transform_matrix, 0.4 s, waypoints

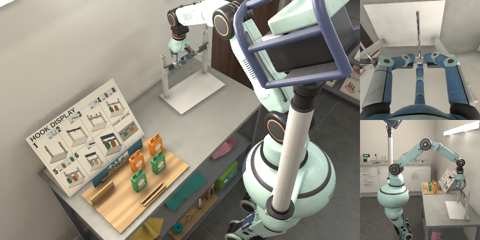R 549 -287 209, 7 -4 -100, 81 59 3, 26, tips 0 -20 145, 17 8 144, -21 12 146. Base. Camera -49 792 1264, 32 -56 -77, -89 -46 -3
matrix: -0.585 0.808 0.066 0.549 0.807 0.588 -0.043 -0.287 -0.073 0.028 -0.997 0.209; gripper: 0.026; thumb: 0.000 -0.020 0.145; index: 0.017 0.008 0.144; middle: -0.021 0.012 0.146
base: 0.000 0.000 0.000

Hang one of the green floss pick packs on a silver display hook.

matrix: -0.582 0.811 0.067 0.537 0.810 0.585 -0.043 -0.270 -0.074 0.029 -0.997 0.251; gripper: 0.065; thumb: 0.000 -0.044 0.147; index: 0.038 0.022 0.147; middle: -0.038 0.022 0.147
